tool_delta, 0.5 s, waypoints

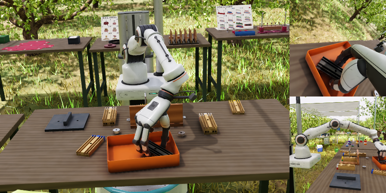R 8 641 1177, 0 100 0, -81 0 -59, 63, tips 21 24 177, 34 109 178, 9 109 178, -14 59 82, -32 58 74. Base. Camera 667, -2 34 94, 100 5 0

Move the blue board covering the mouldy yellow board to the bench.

R498497461500500500501t500500500i500500500m500500500r500499509l502496508 B500500500
